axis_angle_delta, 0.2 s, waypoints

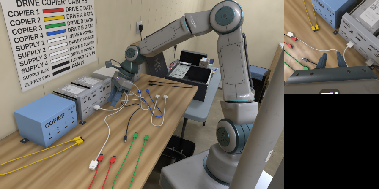R 471 289 103, 3 46 -89, 100 -7 0, 33. Base. Camera -248 565 548, 76 -45 -47, -48 -88 6

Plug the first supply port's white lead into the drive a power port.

position: -3.9 2.7 -0.5; rotation: 0.03 0.07 1.00 9.5
base: 0.0 0.0 0.0
